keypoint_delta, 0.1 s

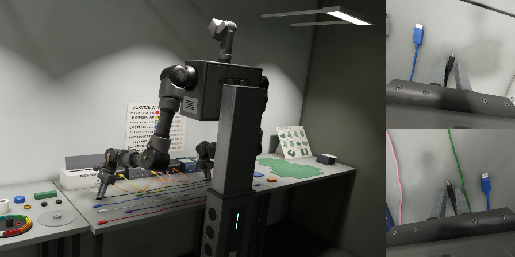R 160 651 1976, 25 95 19, 62 0 -79, 21. L -402 651 1534, -23 95 -20, -63 0 78, 21. Base. Camera 1436, 2 17 98, 99 -10 0

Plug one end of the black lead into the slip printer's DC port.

R501508500499501501499501501 L501509500500499500499500500 B500500500
